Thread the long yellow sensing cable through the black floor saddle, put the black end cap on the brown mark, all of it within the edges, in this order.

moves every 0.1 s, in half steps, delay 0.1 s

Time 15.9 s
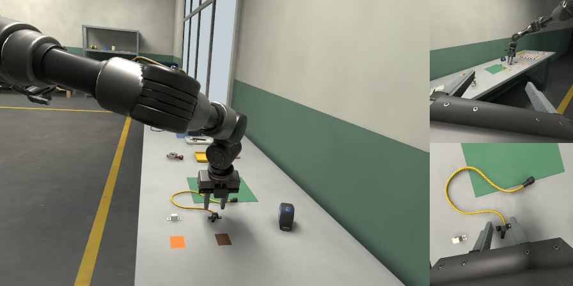C517 R509607447498593536599498512038e481518375 L355551542590507458458535416110e236533535

R496494481510534499500
R496498480508534499500
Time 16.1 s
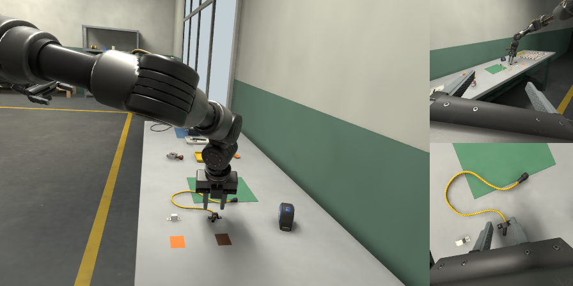C517 R509606445502592539600498500038e481515371 L355551542590507458458535416110e236533535

R496498481508534501500
R496500481510534501500
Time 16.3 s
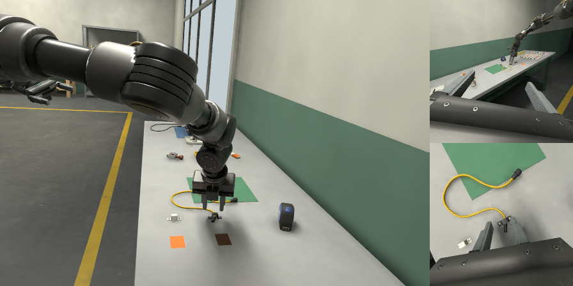C517 R508606443507591541599498488038e480511368 L355551542590507458458535416110e236533535

R496502481510534499500
R498504482508532499500
